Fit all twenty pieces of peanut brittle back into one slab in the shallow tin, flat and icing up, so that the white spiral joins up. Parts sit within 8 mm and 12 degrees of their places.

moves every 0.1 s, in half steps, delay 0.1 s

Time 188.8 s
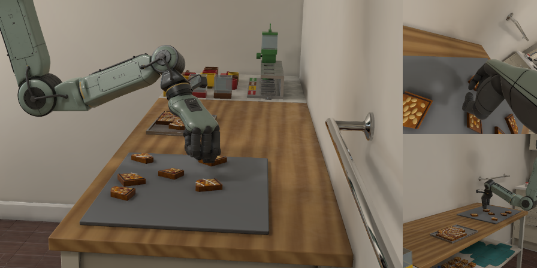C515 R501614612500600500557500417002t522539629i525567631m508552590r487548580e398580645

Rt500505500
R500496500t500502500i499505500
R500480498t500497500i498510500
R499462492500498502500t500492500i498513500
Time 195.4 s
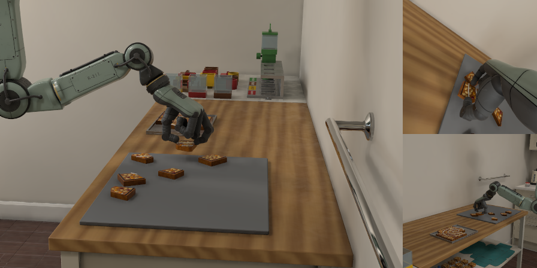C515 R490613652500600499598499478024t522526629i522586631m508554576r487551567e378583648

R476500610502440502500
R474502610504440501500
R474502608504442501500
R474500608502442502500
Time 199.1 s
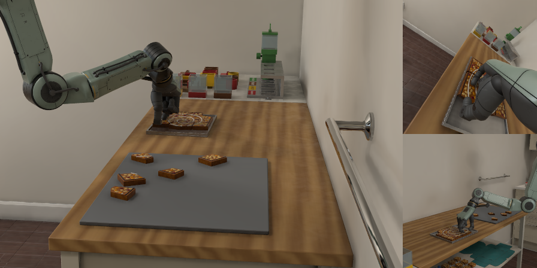C515 R469621737500600500521500598025t522526629i522585631m508554576r487551567e396580661

Rt500499500i500502500
Rt500499500i500502500m500499504r500499504
Rm500499505r500498505
Rm500499505
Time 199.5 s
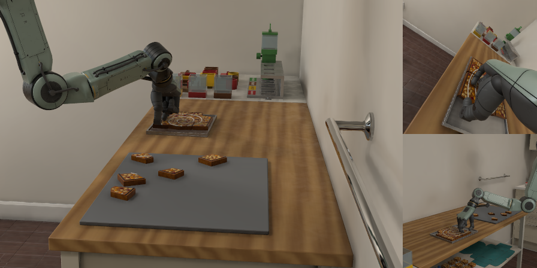C515 R469621737500600500521500598026t522525629i522587631m508553578r487550569e396580661

hold
hold
R499482492500502500500t499498500i499502500
R497466478500504500500
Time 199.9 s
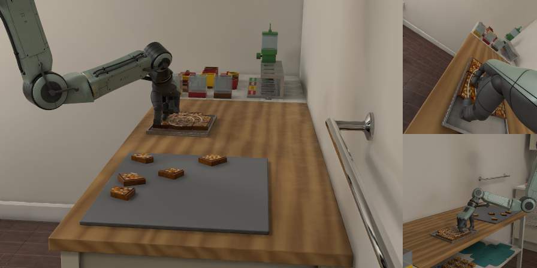C515 R469621736500600500521500598027t522525629i522588631m508553582r487549572e396580661

R495470450500510500500m500500504r500500504
R493484418500514500500t500499500i500501500m500500506r500499505
R492494392500518502500m500500506r500499506
R490498380500522502500
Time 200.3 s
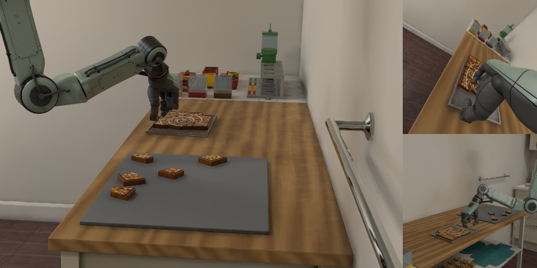C515 R468615723500600501529499596030t521522629i522590631m508552586r487548576e391581656

R490502374498522500500m500500502
R489502372498522500500r500500501
R490502374498524500500
R490502374496522501500
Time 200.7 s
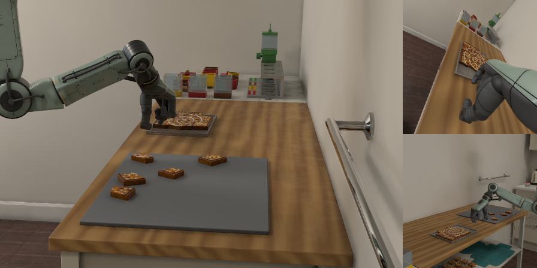C515 R466615695500600501545499589030t522522629i522590631m508552589r487548579e378583648

R490502376496522501500
R490500378498522500500
R490500380498522500500m500500501r500500501
R491502384496520503500
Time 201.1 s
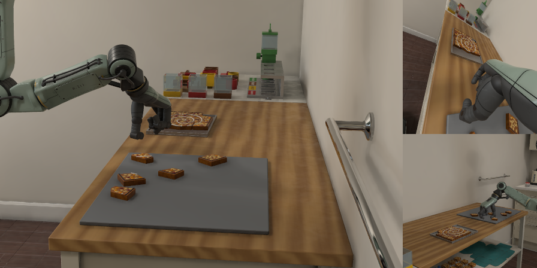C515 R464615668501600502560498580030t522522629i522590631m508552589r487548579e368582648

R491502386496520503500
R493502384496520501500
R493500382496522501500
R490500380498522502500
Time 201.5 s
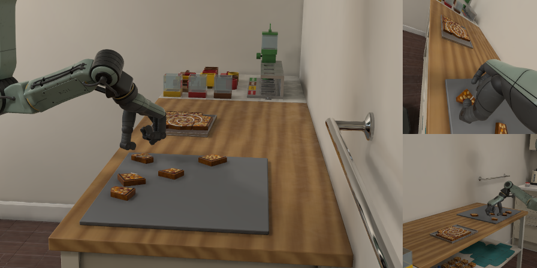C515 R462615640501600501573499568030t522522629i522590631m508552590r487548580e369582651

R490500378498522502500
R492502374496522501500
R493502382496520501500
R493502400498518502500
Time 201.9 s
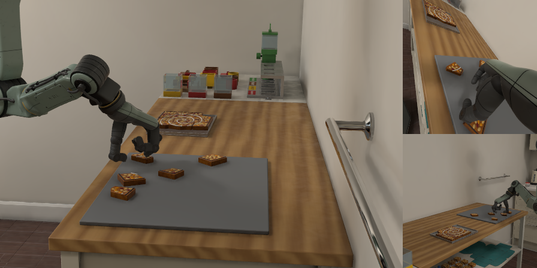C515 R460615616501600501582499557030t522522629i522590631m508552590r487548580e374583648

R494504426498514502500
R497506450496508501500
R498506470496504501500
hold
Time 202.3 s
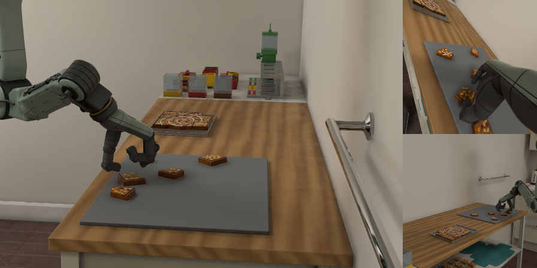C515 R459616601500600500587499550030t522522629i522590631m508552590r487548580e380582643

R500502498
hold
hold
hold
R500508500500502500500
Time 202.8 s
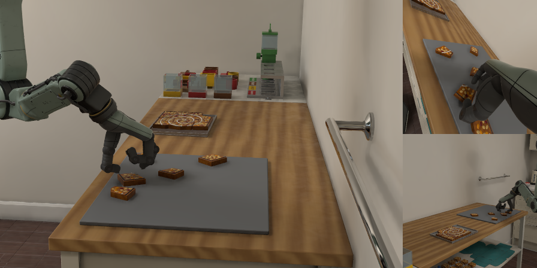C515 R459616601500600500587500549030t522522629i522590631m508552590r487548580e380582643

R500518500
R500520500
R500516500
R500510500
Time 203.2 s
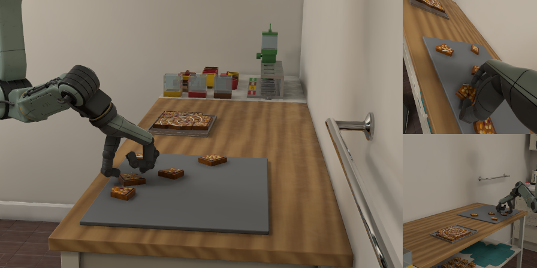C515 R459619601500600500587500549030t522522629i522590631m508552590r487548580e379582644

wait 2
Rt500502500i500498500
Rt501505500i501495500
hold
Ri501495500
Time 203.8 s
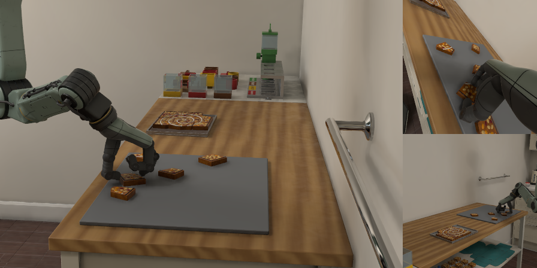C515 R459621601500600500587500549027t522524629i522588631m508552590r487548580e379582644

Rt500500499i500499499
Rt500502499i500497499m500500499r500501499
Rt500505498i500495498m500499496r500500496
Rt500506498i501494498
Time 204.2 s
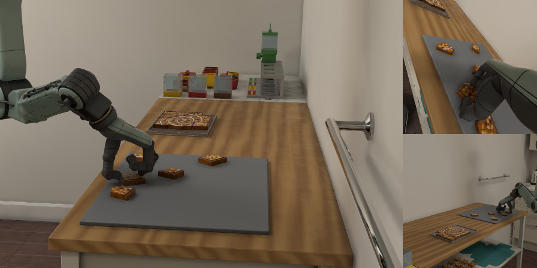C515 R459621601500600500587500549025t522525629i522586630m508552590r487548580e379582644

R500498500m500500496r500500496
R500490500t500507498i501493498m500500496r500500497
R500482502m500500496r500500497
R504474514m500500496r500500497
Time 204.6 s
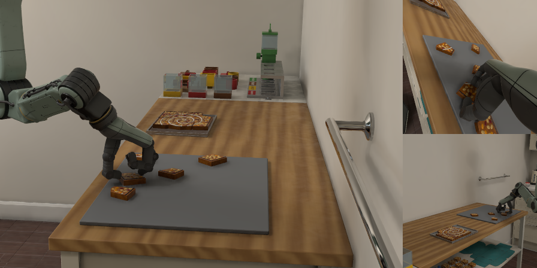C515 R459620601500600500587500549025t522526629i522586631m508552584r487548575e379582644

R510470529500504500500
R522476558500508500500t500506498m500500496r500501497
R531486583500510500500
R533494597500510500500m500500497r500501497
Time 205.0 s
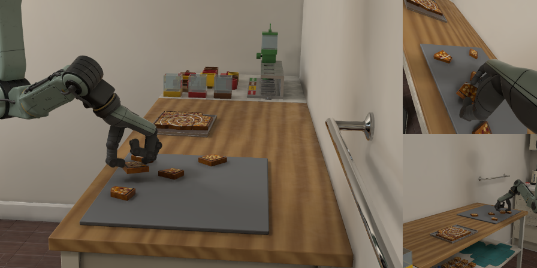C515 R462614608500600500589500546024t522526629i522586631m508552580r487549572e377583646

R533498601502512500500m500501498
R531500599502512498500
R527502595502510498500m500502499r500502499
R524500594502510498500
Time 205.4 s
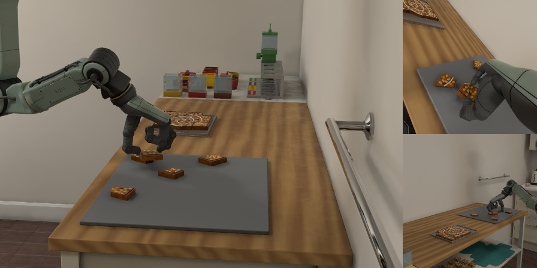C515 R470614632499600499593501537025t522526629i522586631m508553577r487550569e368582650

R522500592502512498500
R520500590502512498500
R516500591502510500500
R512500591502510500500
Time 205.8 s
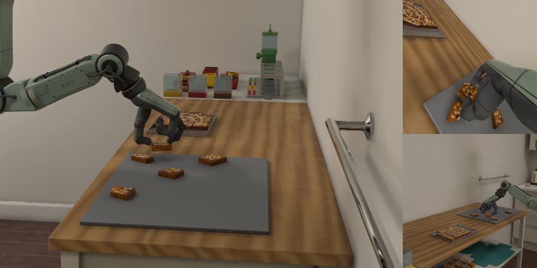C515 R474614650500600500595500530026t522526629i522586631m508554576r487551568e365582649

R508500592500512498500
R506502592500512498500
R502500593502510500500
R498500591502510500500
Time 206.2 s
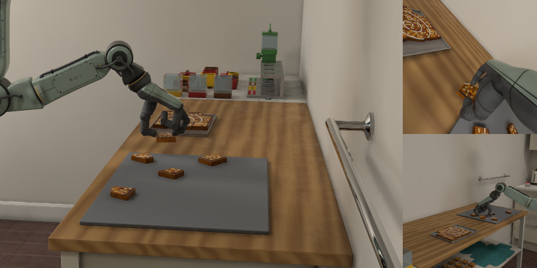C515 R475614673500600499598500521026t522526629i522586631m508554576r487551568e367582645

R494500594502512500500
R490500594502512500500
R486500597502512500500
R483498603502512500500
